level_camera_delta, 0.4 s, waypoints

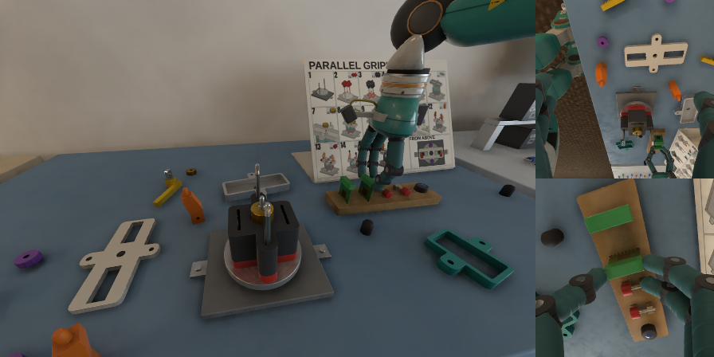R 205 185 323, 0 100 0, 7 0 100, 32, tips 0 -25 145, 12 24 147, -12 23 146. L -288 26 102, 30 95 5, -9 -3 100, 126, tips 0 75 145, 12 -74 147, -12 -74 147. Base. Head -9 30. Camera 251, 0 51 86, 100 0 0

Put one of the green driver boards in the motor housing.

R500500500500500500482t500507498i500495498m500496499 B500500500 E501500
